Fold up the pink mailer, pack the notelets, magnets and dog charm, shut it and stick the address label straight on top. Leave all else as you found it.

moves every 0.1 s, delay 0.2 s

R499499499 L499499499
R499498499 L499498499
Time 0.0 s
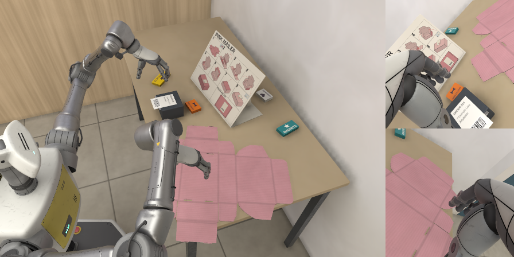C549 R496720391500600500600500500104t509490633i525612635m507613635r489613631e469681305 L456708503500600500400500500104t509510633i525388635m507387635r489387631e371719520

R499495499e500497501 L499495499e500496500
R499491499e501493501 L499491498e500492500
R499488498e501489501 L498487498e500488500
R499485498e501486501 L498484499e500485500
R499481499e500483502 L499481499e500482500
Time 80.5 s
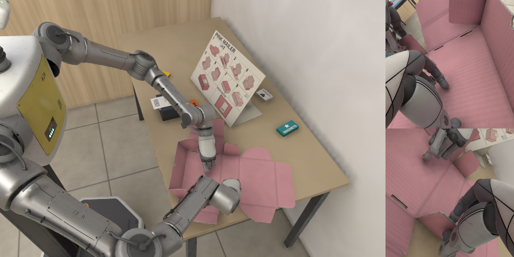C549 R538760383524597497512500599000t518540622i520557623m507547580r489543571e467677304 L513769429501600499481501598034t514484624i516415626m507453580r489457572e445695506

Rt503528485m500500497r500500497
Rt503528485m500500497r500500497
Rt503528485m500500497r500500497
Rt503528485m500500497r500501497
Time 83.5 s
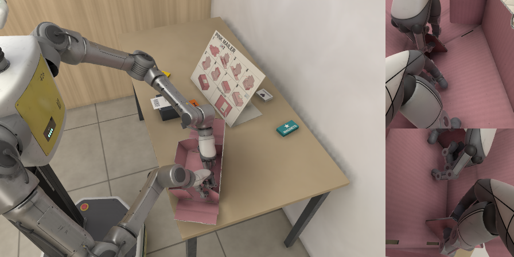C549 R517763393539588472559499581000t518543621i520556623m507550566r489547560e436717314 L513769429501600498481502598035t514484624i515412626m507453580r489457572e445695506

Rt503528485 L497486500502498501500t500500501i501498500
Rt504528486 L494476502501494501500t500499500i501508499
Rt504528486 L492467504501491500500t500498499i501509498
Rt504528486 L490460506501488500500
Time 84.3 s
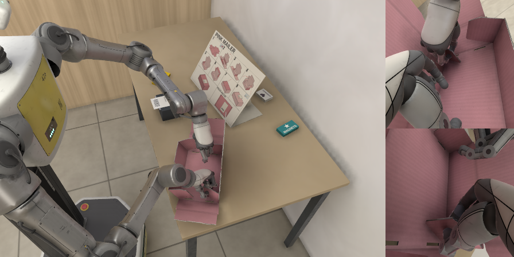C549 R517763393539588472559500581000t518542621i520556622m507550565r489547560e436717314 L509749432500600500463500593035t514484625i516413626m507453580r489457572e440690518

Rt504528486 L489477543493475503500
Rt504528486 L489481549492474503500
Rt504528486 L490483547493476502500
Rt504528486 L491486539494480502500
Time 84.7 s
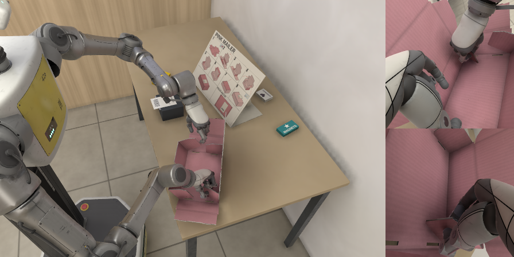C549 R517763393539588472559500581000t518542621i520556622m507550565r489547560e436717314 L504735445499600493436504577034t514484625i516414626m507453580r489457572e427687530

Rt504528486 L494491526496486502500
Rt504528485 L498496512499493501500
Rt504528485
Rt504528486
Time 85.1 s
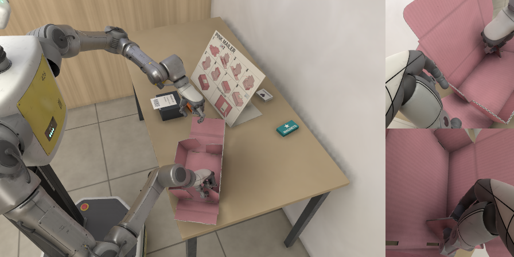C549 R517763393539588472559500581000t518542621i520556623m507550565r489547560e436717314 L500728462500599483416509553034t514484625i516414626m507453580r489457572e411685540

Rt504528486
Rt504528486
Rt504528486
Rt504528486 L500500498
Rt504528486
Rt504528486
Rt504528486
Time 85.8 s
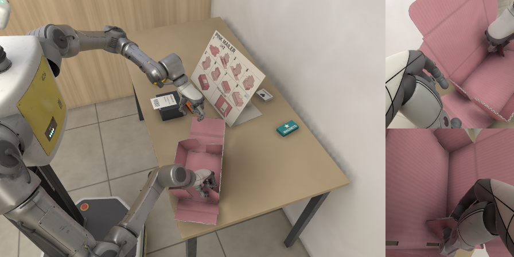C549 R517763393539588472559500581000t518542621i520556622m507550565r489547560e436717314 L500728462500599484415508553034t514484625i516414626m507453580r489457572e411685540

Rt504528486
Rt504528486
Rt504528486 Lt500502502i500497503
Rt504528486 Lt498508506i499489507
Rt504528486 Lt496518508i499481508
Rt504528486 Lt496521506i500479504
Rt504528486 Lt497517502i501488501
Rt504528486 Li501495499
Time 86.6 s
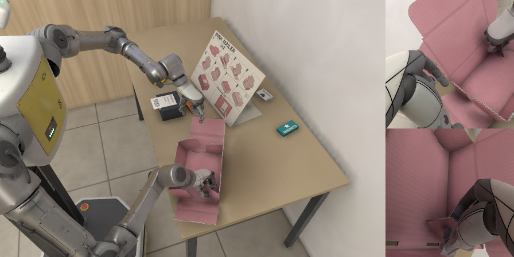C549 R517763393539588472559500581000t518542621i520556622m507550565r489547560e436717314 L500728462500599484415508553050t512493632i515401634m507453580r489457572e411685540

Rt504528486
Rt504528486
Rt504528486
Rt504528486
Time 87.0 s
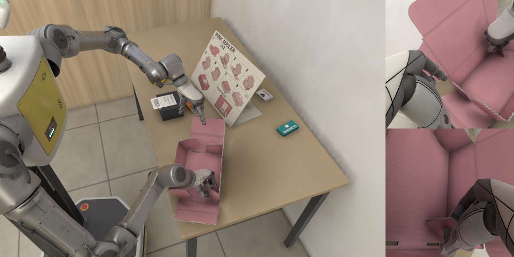C549 R517763393539588472559500581000t518542621i520556622m507550565r489547560e436717314 L500728462500599484415508553073t509509633i516389634m507453580r489457572e411685540

Rt504528486 L500503508498496500500
Rt504528486 L500508521495491499500
Rt504528486 L499512534492486498500
Rt504528486 L499515544490482497500
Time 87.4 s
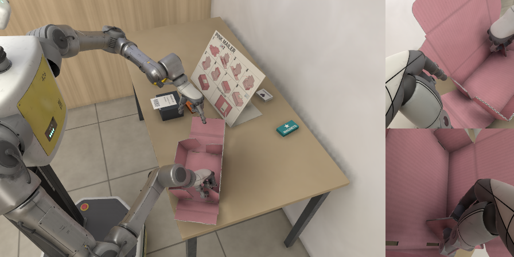C549 R517763393539588472559500581000t518542621i520556622m507550565r489547560e436717314 L500729465501598482413510549073t509510633i516388634m507453580r489457572e410685540

Rt504528486 L499518545490481497500
Rt504528486 L498522541491482498500
Rt504528485 L499529528492487499500
Rt504528486 L500537512494493500500
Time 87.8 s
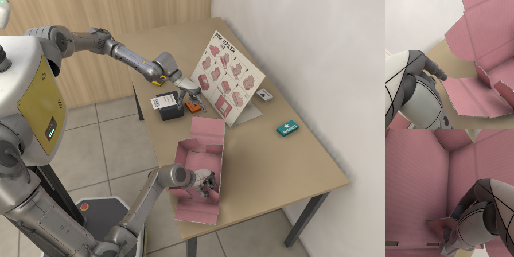C549 R517763393539588472559500581000t518542621i520556622m507550565r489547560e436717314 L500736483510594469404518523073t509510633i516388634m507453580r489457572e393689543

Rt504528486 L501538501496497501500
Rt504528486 L501532498497499501500
Rt504528486 L499519494498499500500
Rt504528486 L497504487500498497500
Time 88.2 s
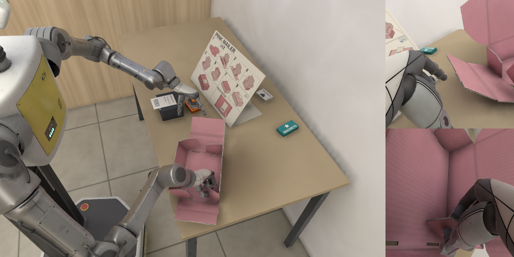C549 R517763393539588472559500581000t518542621i520556622m507550565r489547560e436717314 L499751488513591461403519512073t509510633i516388634m507453580r489457572e386696539

Rt504528486 L495495480501498495500
Rt504528486 L494491475501498493500
Rt504528486 L494491473501497492500
Rt504528486 L494492473502497492500
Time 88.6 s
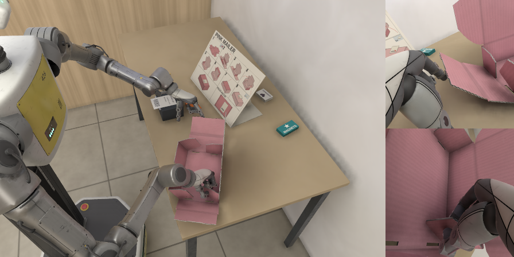C549 R517763393539588472559500581000t518542621i520556622m507550565r489547560e436717314 L498752482519590461403524510073t509510633i516388634m507453580r489457572e383703533

Rt504528486 L493493472503497490500
Rt504528486 L492495471503496488500
Rt504528486 L491498470504494486500i501500500
Rt504528486 L491499470505493485500
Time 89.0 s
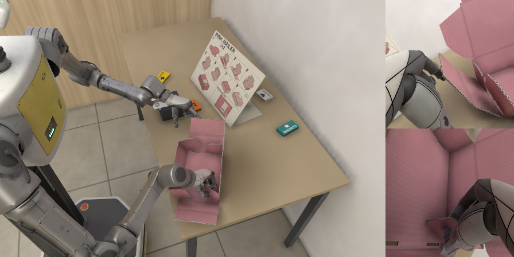C549 R517763393539588472559500581000t518542621i520556622m507550565r489547560e436717314 L495748469536587466408539505074t509510633i516388634m507453580r489457572e371720514

Rt504528486 L491500470505493485500
Rt504528486 L492503470505492486500
Rt504528486 L495504470505490489500i501501500
Rt504528485 L500503470504489493500i501503501
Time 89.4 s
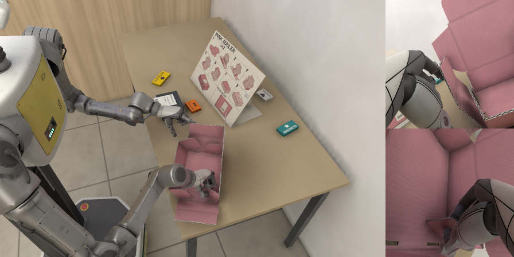C549 R517763393539588472559500581000t518542621i520556622m507550565r489547560e436717314 L492748458557579477419558499074t509510633i516387634m507453580r489457572e358731482

Rt504528485 L506502474504492498500i501505502
Rt504528486 L512501481503496501500i501506502e511501470
Rt504528486 L516501488502500503500i501506502e518503500
Rt504528486 L517501492502503504500i501506501e521505514
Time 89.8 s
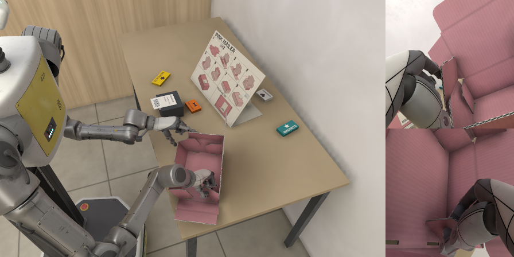C549 R517763393539588472559499581000t518542621i520556622m507550565r489547560e436717314 L493748448563577489422563493073t509510633i516390635m507453580r489457572e356733456

Rt504528485 L517501492502506506500i501505501e525505528
Rt504528485 L517501490502509508500e531503547
Rt504528486 L516501490503512510500i502503501e536500558
Rt504528486 L513504491504513512500i502504501e540496557
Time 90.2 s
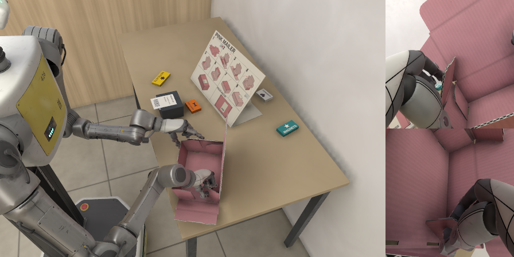C549 R517763393539588472559500581000t518542621i520556622m507550565r489547560e436716314 L500748445557581488418557499071t509511633i516395636m507453580r489457572e364735460

Rt504528486 L511506492506511515500e543492548
Rt504528485 L511507493507509517500t500498501i502504502e546490536
Rt504528485 L511509494508506519500t500497501
Rt504528486 L511511495509504520500i502504501
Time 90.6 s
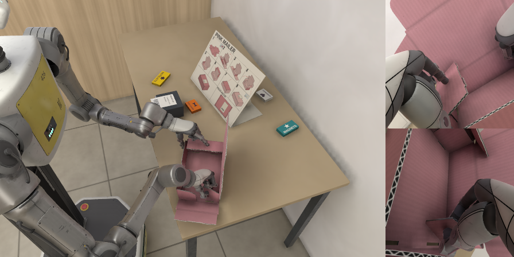C549 R517763393539588472559500581000t518542621i520556622m507550565r489547560e436716314 L504750441539591486410541516071t509512632i516397636m507453580r489457572e381734482

Rt504528486 L509511496508503518500i502502500
Rt504528486 L506510498506502515500t500497501i501499499
Rt504528486 L504508499503501510500i500497499
Rt504528485 L503505500501500505500t501494502
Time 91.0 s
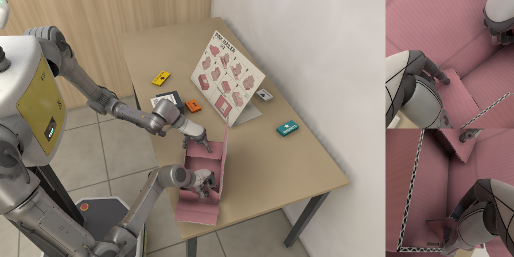C549 R517763393539588472559499581000t518542621i520556622m507550565r489547560e436716314 L507754440514599496404515524071t508513632i518398637m507453580r489457572e399730488

Rt504528485 Lt501493502
Rt504528486 Lt501492502i499500500
Rt504528486 Lt501492502i498501500
Rt504528486 Lt501493502
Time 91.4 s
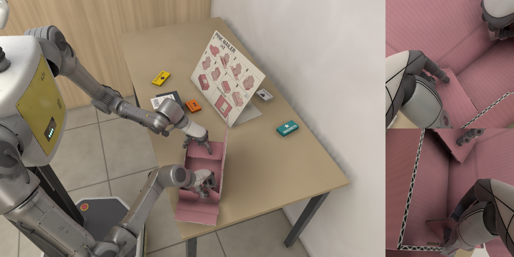C549 R517763393539588472559500581000t518542621i520556622m507550565r489547560e436716314 L507755440508600498403509524072t508512632i518396636m507453580r489457572e404728488

Rt504528486 L499503503498504501500t501495502i498503500
Rt504528485 L494502510495514503500t500496501i498505499
Rt504528486 L491502516493522505500i499509500
Rt504528486 L492502518492525505500t500499500i499511500
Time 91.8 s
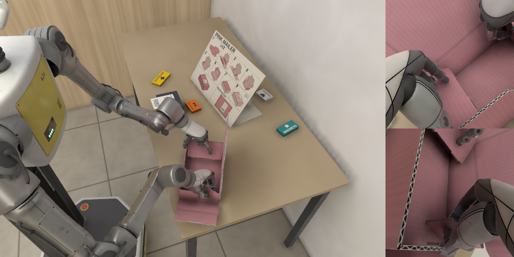C549 R517763393539588472559499581000t518542621i520556622m507550565r489547560e436716314 L506755440507600495405508530070t509510633i517396636m507453580r489457572e404728489

Rt504528486 L494501516491526506500i500513500
Rt504528486 L498501515492528507500i500513500
Rt504528486 L503499512494530506500i500513500
Rt504528486 L508500509497530504500t500493501i499506500r500500499e539470514
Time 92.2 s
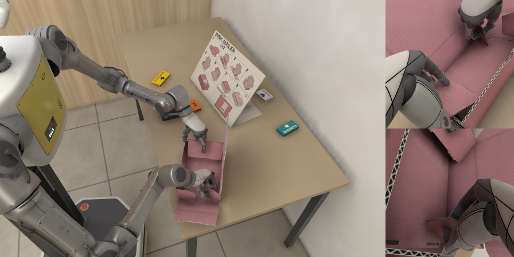C549 R517763393539588472559500581000t518542621i520556622m507550565r489547560e436716314 L503756447494598483426507567062t509508633i517405635m507452580r489457572e411714514

Rt504528486 L513500506498530502500t501473502i501523498m500500498r500500497e542476499
Rt504528485 L516500503499530501500t500481502i500516499m500500497r500500497
Rt504528485 L517500500500528501500t500493500i500510499m500500496r500500497
Rt504528486 L517499498500525501500t498506499i499500500r500499498
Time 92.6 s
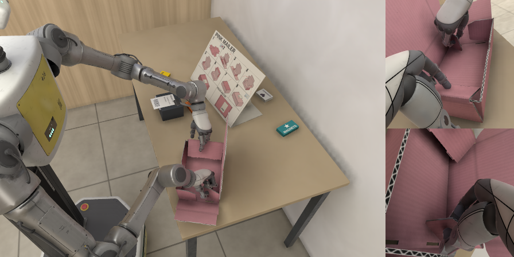C549 R517763393539588472559500581000t518542621i520556622m507550565r489547560e436716314 L506755449484598485458507590042t511492636i517415635m507452579r489457570e424705516

Rt504528486 L515498496500519500500t498506499
Rt504528486 L510499496500509500500t499499499i499504500
Rt504528485 L506500496t500496499m500500501
R500512497t504528485 L505500496t500496499i500506499
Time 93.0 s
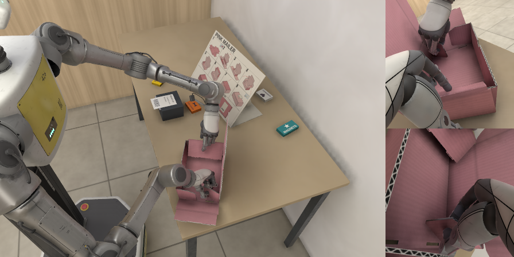C549 R517763393539588472559500581000t518542621i520556622m507550565r489547560e436716314 L512755449480597491489507599043t511494635i517417635m507453576r489456567e441697508

Rt504528486 L505501496501500499500t500495499i501507499
Rt504528486 L503502495501500498500t500495499i501507499
Rt504528486 L501502495502500497500t500495500i500507500r500500501
Rt504528486 L501503496502500497500t500495500i500506500
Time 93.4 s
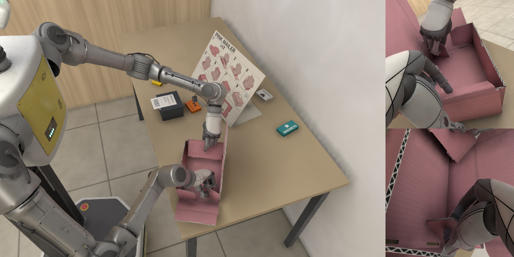C549 R517763393539588472559500581000t518542621i520556622m507550565r489547560e436716314 L514755447480598491490507599033t512487634i517423635m507453577r489456567e444696506

Rt504528485 L501504496502499497500i499491501m499500504r500501504
Rt504528485 L501504496502499497500i498487501
Rt504528486 L501504497503500498500i498487500m500500502
Rt504528486 L501504497505500498500i499493500m500500501
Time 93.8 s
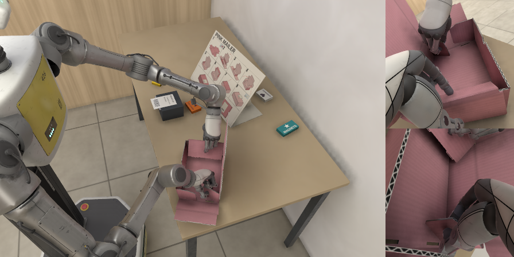C549 R517763393539588472559500581000t518542621i520556622m507550565r489547560e436716314 L514756445485599494489505599028t513482634i517422635m507453579r489456570e443697506

Rt504528486 L500504497506500497500
Rt504528485 L500505498506500497500i501500500
Rt504528485 L500506498506500498500i500502500
Rt504528486 L500507498507500498500i500503500
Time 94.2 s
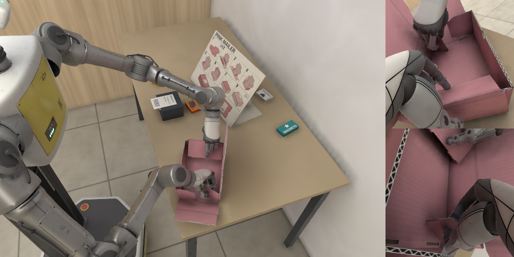C549 R517763393539588472559500581000t518542621i520556622m507550565r489547560e436716314 L515758445489599501489498599033t513482634i516412635m507453581r489457571e443698505

Rt504528486 L501507499506500498500i500503500
Rt504528486 Li500504500r500500502
Rt504528485
Rt504528485 Li500504500r500500502
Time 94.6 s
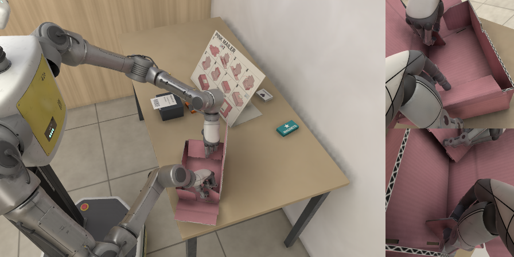C549 R517763393539588472559499581000t518542621i520556622m507550565r489547560e436716314 L515759444492599509489490599032t513482634i516414635m506453581r489457570e443698505

Rt504528485 Lr500500502
Rt504528486 Lt500499500i500501500r500500501
Rt504528486 L502504501501500501500t500497500i501500500
Rt504528486 L503505500502500501500i500499500
Rt504528485 L503505500t501497500
Rt504528485 L503505500501500500500t500497500
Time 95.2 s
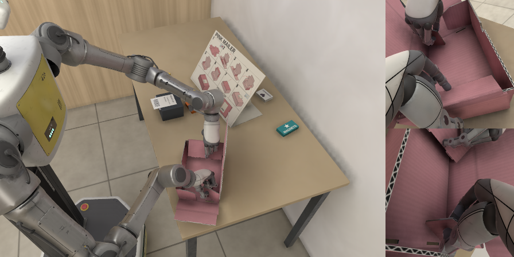C549 R517763393539588472559500581000t518542621i520556622m507550565r489547560e436716314 L515759444492599510490490599031t513481634i516415635m506453581r489456571e444698504

Rt504528485 L504505500501500500500
Rt504528486 L504505500502500500500t500501500
Rt504528486 L504505500t500494499i500508499m500500499r499500500
Rt504528485 L503504501t500494499m500500498r500500499
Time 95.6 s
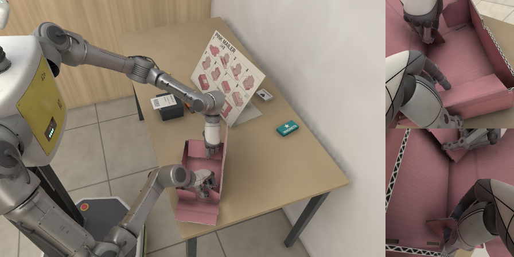C549 R517763393539588472559499581000t518542621i520556622m507550565r489547560e436716314 L516760443493599512490488599029t514478634i516413635m506453581r489456570e445698503

Rt504528485 L502503502501499501500t500494499i500507500m500500497
Rt504528485 L502502504t500494499r500500499
Rt504528486 L502501505t500494499m500500498
Rt504528486 L502501505t500494499r500500499
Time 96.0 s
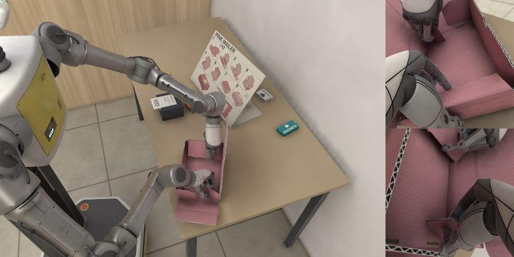C549 R517763393539588472559499581000t518542621i520556622m507550565r489547560e436716314 L517761443493599513490486599028t514478634i517415635m506453579r489456570e446697502

Rt504528485 L502501505501499500500t500495499
Rt504528485 L503500506
Rt504528485 L503500507t500496499r500501499
Rt504528485 L502500507t500497500i500508499
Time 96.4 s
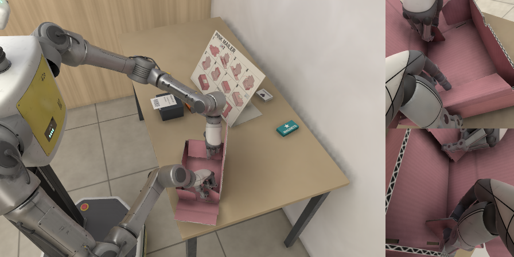C549 R517763393539588472559499581000t518542621i520556622m507550565r489547560e436716314 L517761443493599514491486599027t514477634i517414636m507453577r489455569e446697502

Rt504528485 L501500507501499501500t499498500
Rt504528485 Lt499498500
Rt504528485 L501502506t499499500i500509499
Rt504528485 L501502506t499499500
